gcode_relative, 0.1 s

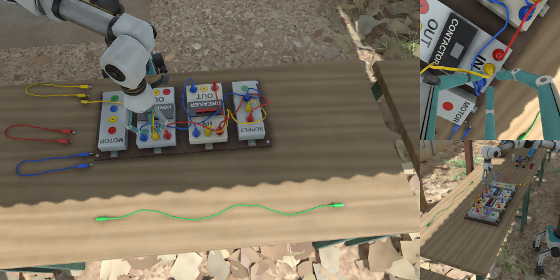R 748 22 114, 1 0 -100, 97 -23 1, 22, tips 0 -18 199, 15 9 199, -15 8 199. Base. Camera 1206 56 876, -42 14 -90, 35 94 -2

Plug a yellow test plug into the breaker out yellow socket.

G91 G1 X-14.2 Y-13.1 Z8.5 A1.0 B-0.8 C-1.2 S26.5
M100 (thumb) 0.0 1.2 -0.3
M100 (base) 0.4 0.0 0.0
